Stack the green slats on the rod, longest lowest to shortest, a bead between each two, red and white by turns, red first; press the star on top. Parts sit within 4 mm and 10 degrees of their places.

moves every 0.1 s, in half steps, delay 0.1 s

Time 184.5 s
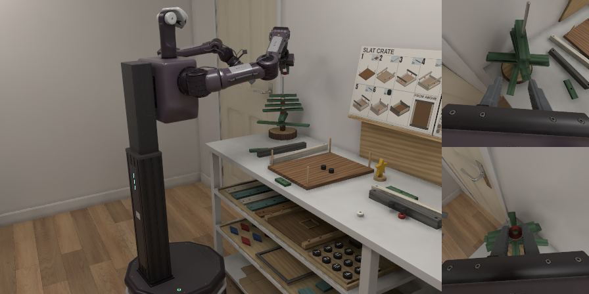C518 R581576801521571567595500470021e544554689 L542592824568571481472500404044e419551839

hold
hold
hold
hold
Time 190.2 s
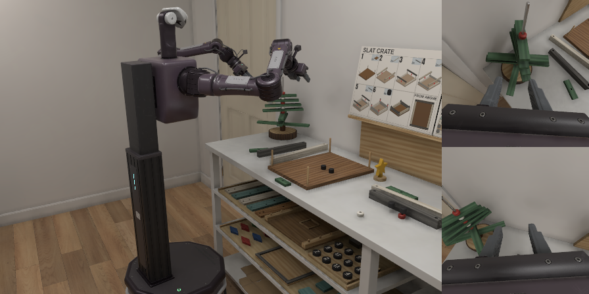C518 R598579745556557560573500432044e539567638 L542592824568571481472500404044e420551839

R536472403507524492500
R536470403505524491500
R536470403505524491500
R536472403504524493500
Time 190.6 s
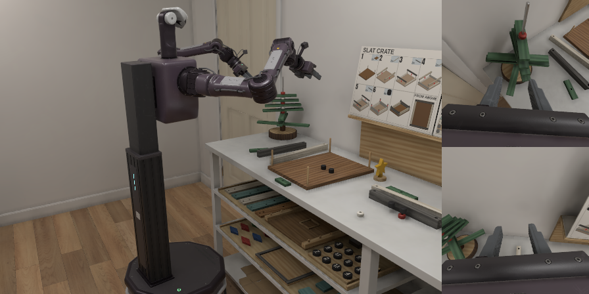C518 R607572724570551550559500419044e532566625 L542592824568571481472500404044e420551839

R536472403504524493500
R533474409505524491500
R527476419502522492500
R519480442501516494500
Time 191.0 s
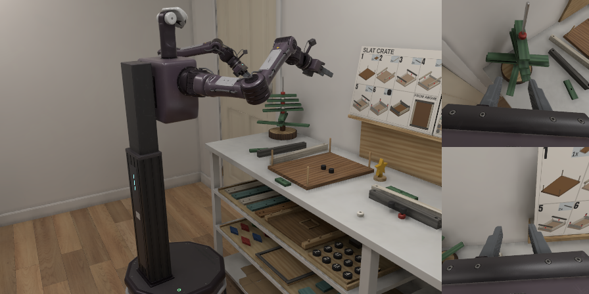C518 R615567703581545539543500410044e524565617 L542592824568571481472500404044e420551839

R511488465502508497500
R504494484501504498500
hold
hold
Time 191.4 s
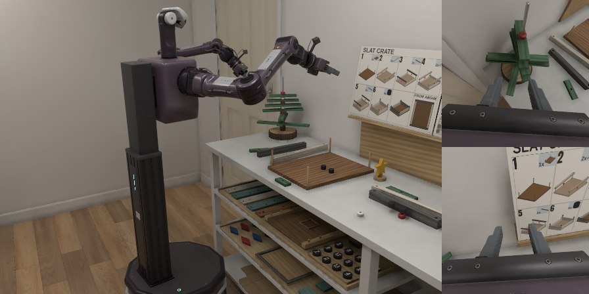C518 R619564694585542533536500407044e521564614 L542592824568571481472500404044e420551839

R496498500
B500499499
B500492491
B500480476
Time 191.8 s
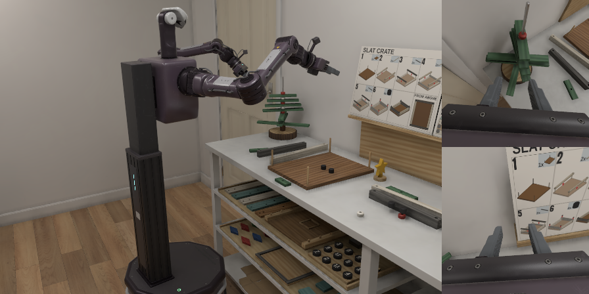C518 R619564693585542532535500407044e521564614 L543592824568571481472500404044e420551839

B500467459
B500456447
B499451441
B499451442
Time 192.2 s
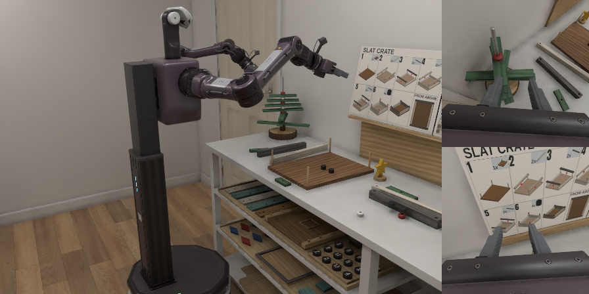C518 R622564662588542522525500403044e516564593 L561592800565571473462500408044e442551827

B499458449
B500468461
B500481476
B501492489
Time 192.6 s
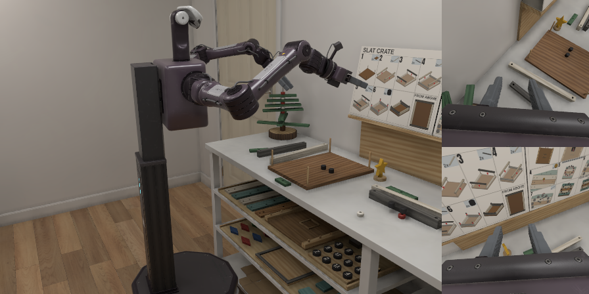C518 R622565613590542509510501400044e507564564 L584591759560571464448501415044e469551808

B503490486
B507477470
B511463453
B513455442
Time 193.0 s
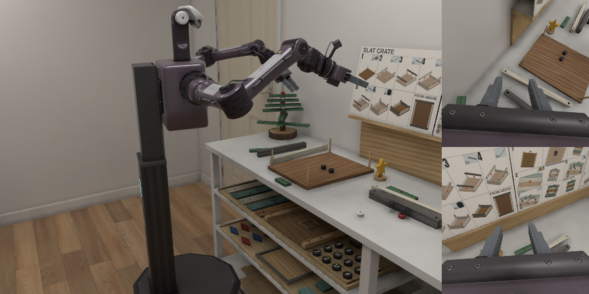C518 R620562603591542503504499400044e504565555 L590592750558570459443499418044e480551800

B513452438
B512454442
B510463453
B506476468
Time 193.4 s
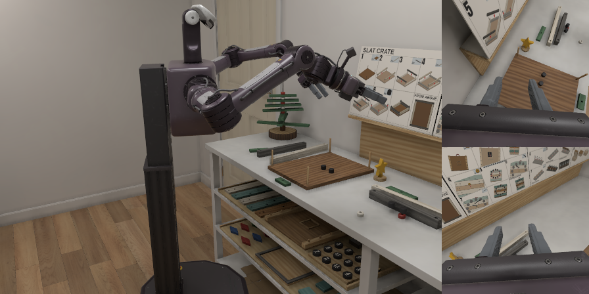C518 R615566547589543487485501401044e490564527 L612592698550571450429500430044e512551773

B503489485
B504493489
B511485476
B518473458
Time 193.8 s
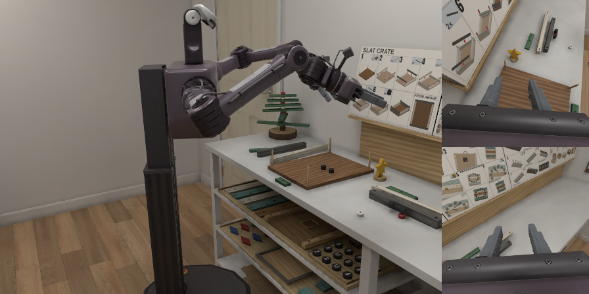C518 R609563533589542481479500402044e485564518 L616591683547571447425500434044e521551762

B524463445
B527457439
B526457440
B523464447
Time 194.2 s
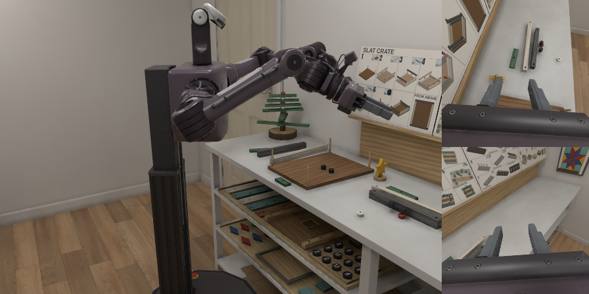C518 R599565494584543467464500407044e473565500 L630592641537571440415500447044e548551734

B517474461
B509486478
hold
hold
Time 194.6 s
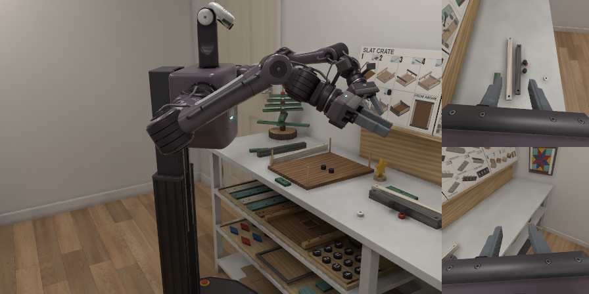C518 R585565465580542458453501412044e462564487 L634592607530571436409500458044e564551712

hold
hold
hold
hold
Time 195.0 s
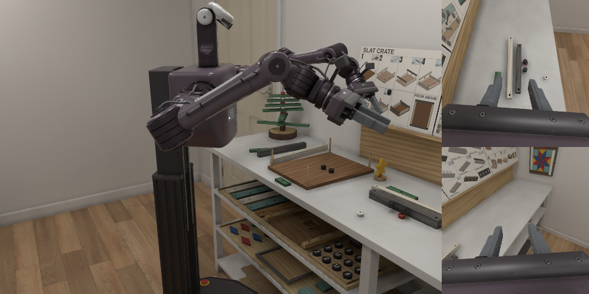C518 R586564467580542457453500412044e462564487 L634592610530571436409500458044e565551711

hold
hold
hold
hold
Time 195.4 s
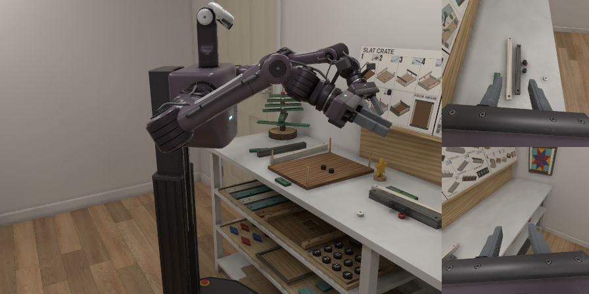C518 R586564466580542457453500412044e462564487 L634592609530571436409500458044e565551711

L504512500
L510530499
L519556499
L530578501
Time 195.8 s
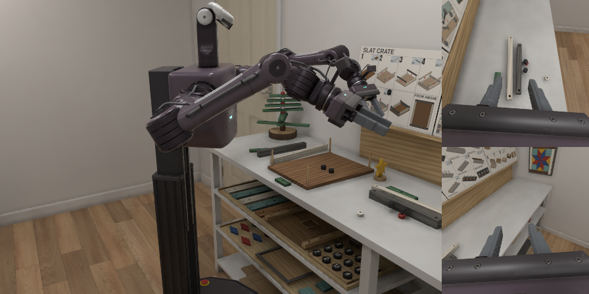C518 R586564466580542457453500412044e462564487 L635595609530571436409500458044e565552711

L536592502
L537596500
L535600499
L538600498498498499500
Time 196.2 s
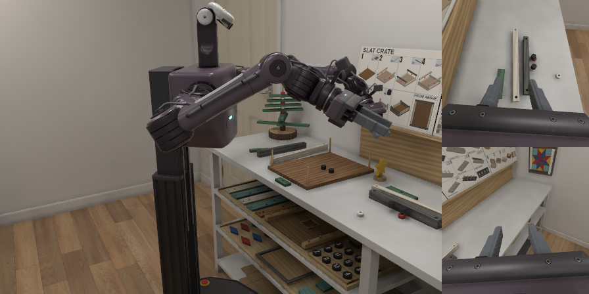C518 R586564466580542457453500412044e462564487 L643614608530571436409500458044e569560707

L538600498
L537600500
L535592499
L532584500
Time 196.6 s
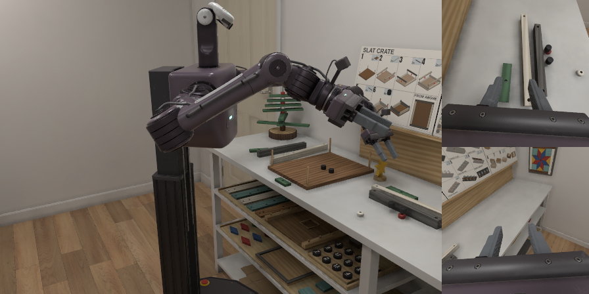C518 R586564466580542457453500412044e462564487 L652637607530571436410500457044e573569699

L522560501501498498500
L513536501
L504514500
hold
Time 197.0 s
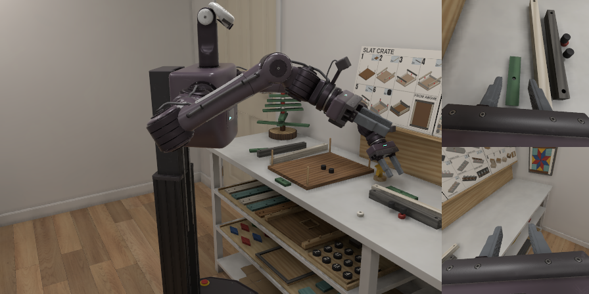C518 R586564466580542457453500412044e462564487 L657651607531571436410500457044e575576692

R498498503 L498498503
hold
hold
hold
L500504496
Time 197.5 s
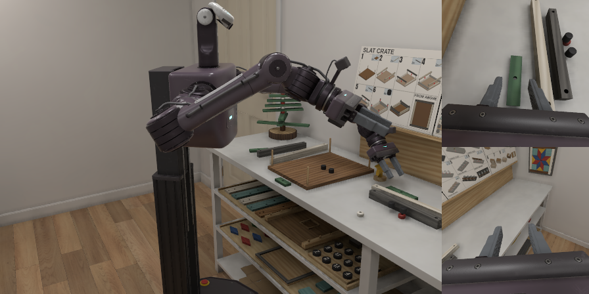C518 R586564466580542457453500412044e462564487 L657652607531571437410500456044e575576691

L504512489
L508526477
L512536470
L511542472
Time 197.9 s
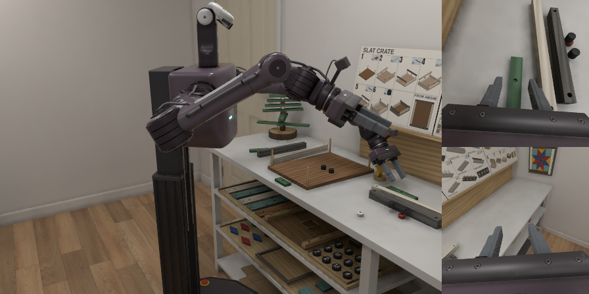C518 R586564466580542457453500412044e462564487 L659655604531571437410500456044e576578687

L508542482
L502534492
L500520500
L498508503
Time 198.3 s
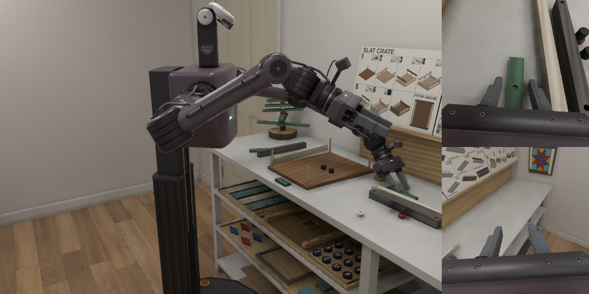C518 R586565466580542457453500412044e462564487 L661664599531571437410500457044e576584677

hold
hold
L497498501500500500460
L497498501500500500460
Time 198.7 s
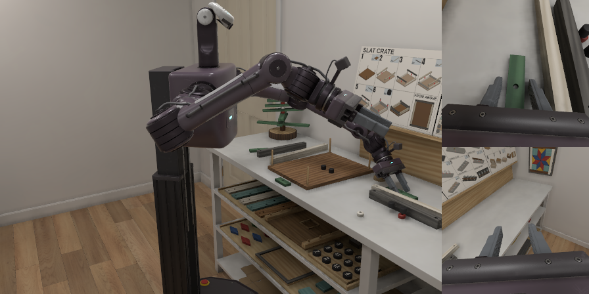C518 R586564466580542457453500412044e462564487 L661666599531571437410500456044e576585676

L496498502500500500460
hold
L498496503498500499464
hold
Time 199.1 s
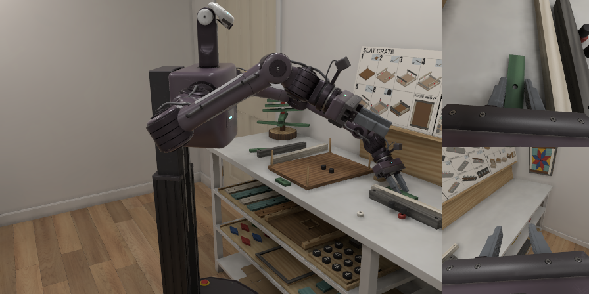C518 R586564466580542457453500412044e462564487 L661666599531571437410500456029e576585676

hold
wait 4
R498510503 L496484502
R495526504501502503500 L496466502
R493548505503502506500 L495438509499498502500
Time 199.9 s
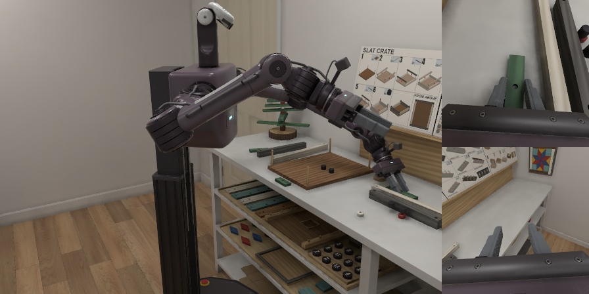C518 R586565466580542457453500412044e461565487 L661664599531570436410500457029e576584677

R493568508504502509500 L488418516501496503500
R492588509506504510500 L474412538502492501500
R491596508506504510500 L459420557500486500500e482454593
R491598508506504510500 L451428571500482500500e470460598
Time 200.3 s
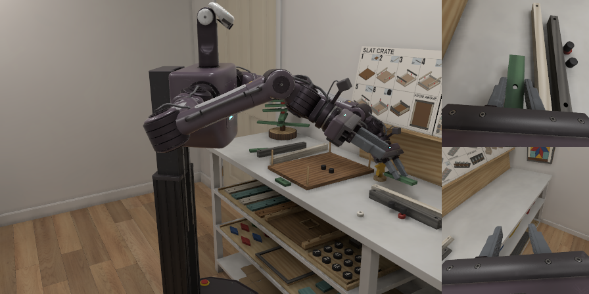C518 R585580467576549457451500413044e459565488 L659649603533571438412500453029e576575689

R490598510506504510500 L449434574499482502500e457468593
R491600508506504510500 L449434574499482502500
R490600506507504511500 L449436574500482500500
R492600507507504511500 L450436575500482500500
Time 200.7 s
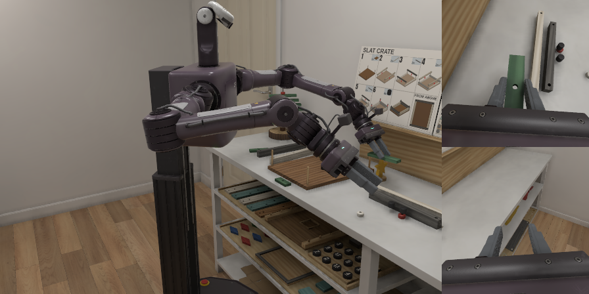C518 R583603468571556457448500415044e458565488 L648633618542571443419500441029e567567711

R492598507506504510500 L452436576499480502500
R491598508506504510500 L455434580499480502500
R489598507507504511500 L458434582500480500500
R490592506506504510500 L464434583502480501500
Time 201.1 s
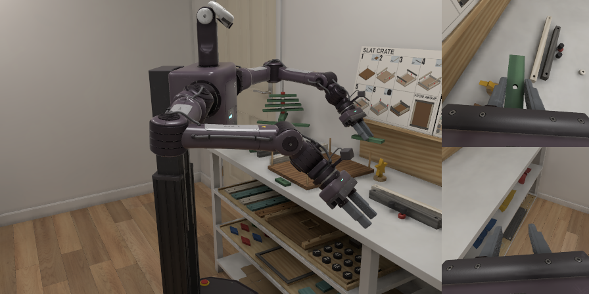C518 R582625469564564458445500416044e461569487 L637619635550570449429500430029e553564727

R493580505505502507500 L470434586502480501500
R494556506504502505500 L474436586499480502500
R495532504502502504500 L478434588499480502500
R496514502 L483434591500480500500
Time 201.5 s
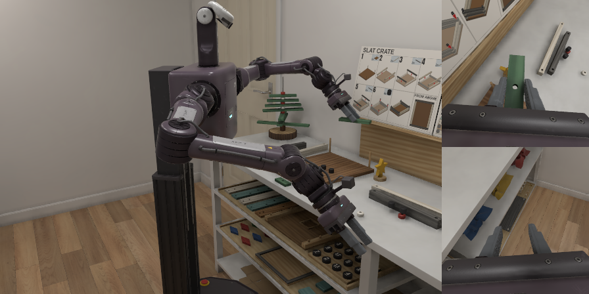C518 R580643470559570460444500417044e465573487 L630605653557570458440500420029e539563736

L486434593500482500500
L491434594501482503500
L493434593501480503500
L493434593500480500500
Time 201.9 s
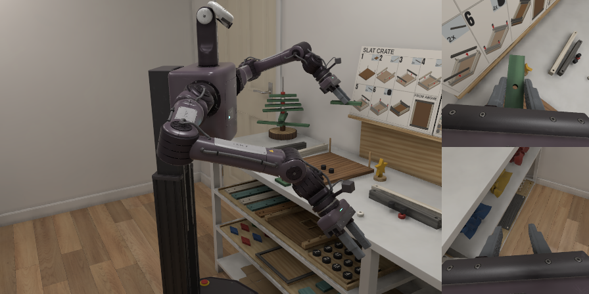C518 R580645471558571460443500418044e466574487 L627590674562571466452500412029e529564741

L493434593500480500500
R497498501 L492438587500482500500
L492446578500482500500
L495464553500488500500
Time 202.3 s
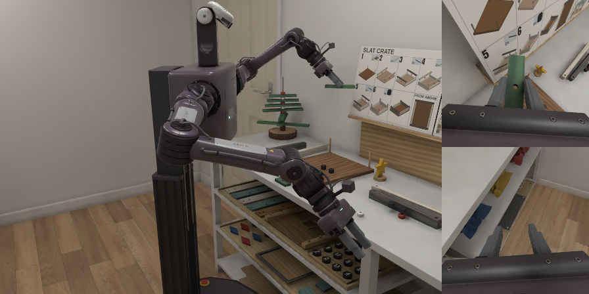C518 R580644471558571460443500418044e466574487 L626576693567570475465500406029e525564742

L498482524
L499490511502498501500
L499490511500496500500e508498498
L499490511e504500498
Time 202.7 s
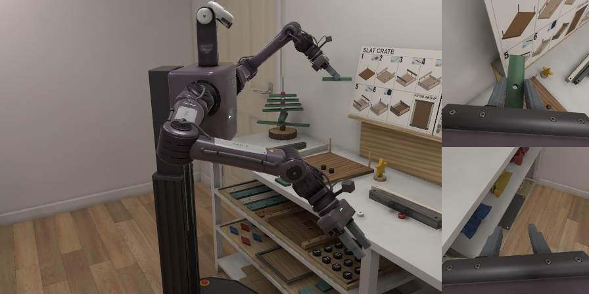C518 R580645471558571460443500418044e466574487 L625571701567571479471500404029e525563742

L496494507500498500500e502498497
Le502496497
Le504498498
L498498499e504500498
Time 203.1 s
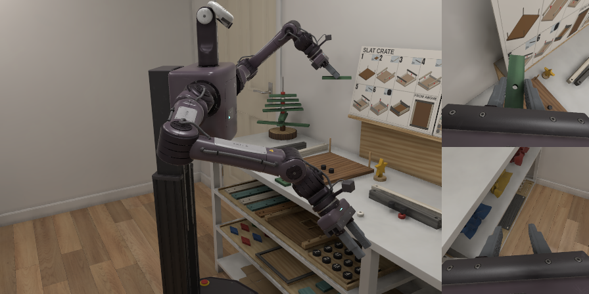C518 R580644471558571460443500418044e466573487 L625570703568571481473500404029e525563742

Le504498498
Le504498498
Le502500497
Le503500499
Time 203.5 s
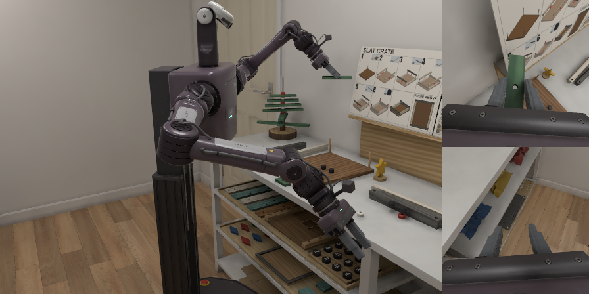C518 R580645471558571460443500418044e466574487 L625570702568571481473500404029e525563742

Le503500499
Le503498499
Le498494499
hold
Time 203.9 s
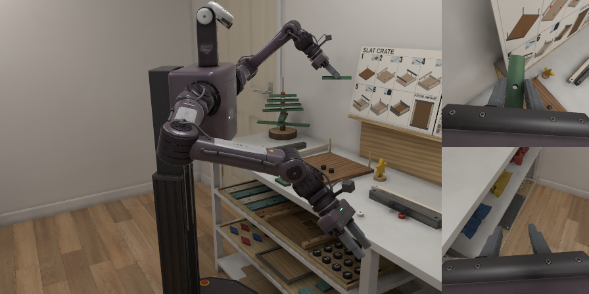C518 R580644471558571460443500418044e466574487 L625570703568571481473500404029e525563742

hold
B497501506
B490504519
B482507533
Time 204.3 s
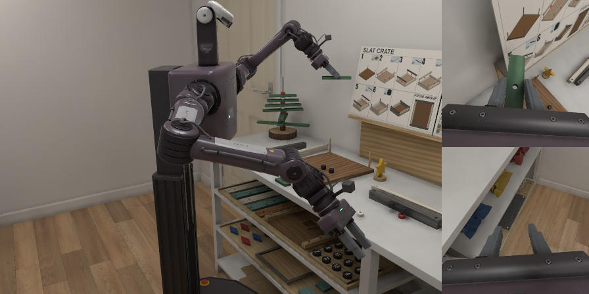C518 R581645471558571460444500417044e467573488 L625570703568571481473500404029e523562743

B475509546
B470510557
B465512565
B462513570
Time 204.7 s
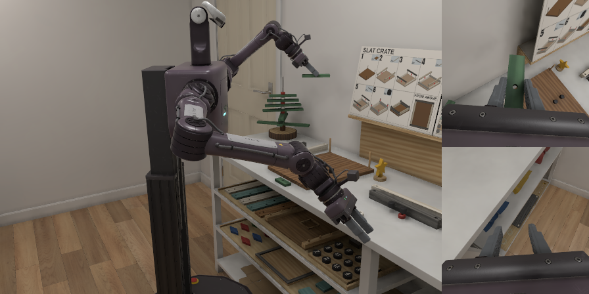C518 R591644494563571468455500410044e475573494 L603570729570571490486500401029e497562755

B461513572
B462512571
B464511568
B468510561
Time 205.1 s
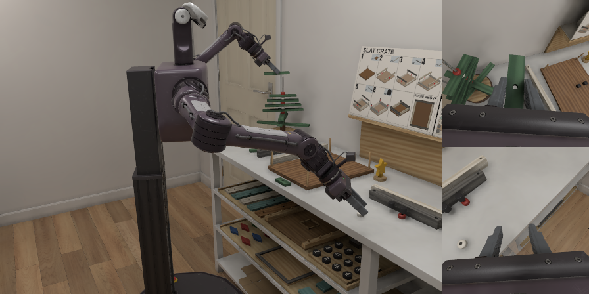C518 R600644532569571482476500403044e488573507 L561570765570571505508500400029e453562766

B473509551
B479508539
B486505527
B494502512
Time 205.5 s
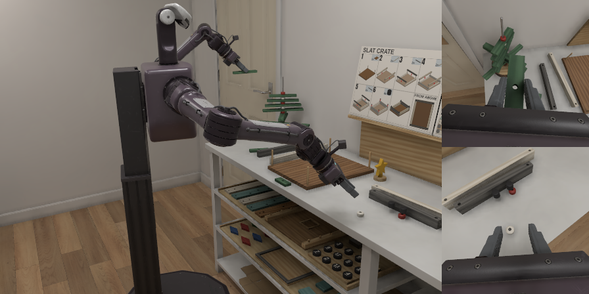C518 R602644561571571494491500400044e495573519 L526570785569571517524500403029e419562769

hold
hold
hold
hold
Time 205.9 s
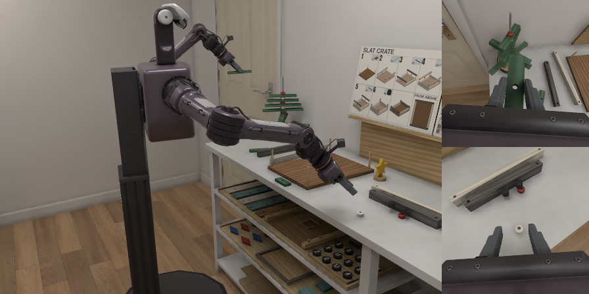C518 R602645564570571495494500400044e496573520 L522570786568571518526500403029e415562769

hold
hold
hold
hold
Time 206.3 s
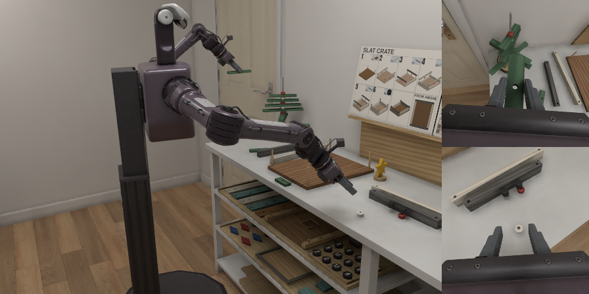C518 R602644564571570495494500400044e496573520 L521570786568571518526500403029e415562768

hold
L507500504
L519500511500498500500
L541504521500496500500
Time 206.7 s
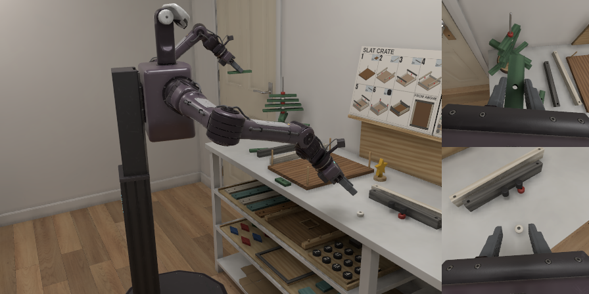C518 R602645564571571495494500400044e496573520 L523570787568571518526500403029e416562769

L562506533501494498500
L576508541501492498500
L582508542501490498500
L584508543502490501500
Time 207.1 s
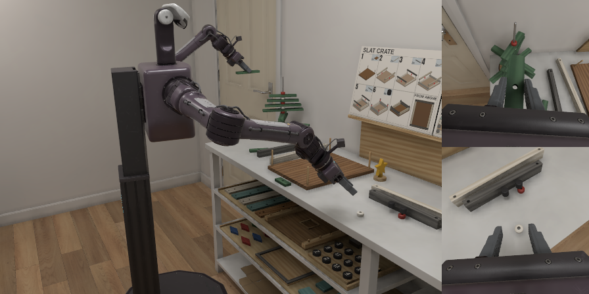C518 R602645564571571495494500400044e496573520 L535572794568571521530500405029e427561771

L583508545502490501500
L583508545501490498500
L583508545501490498500
L576506541503492499500
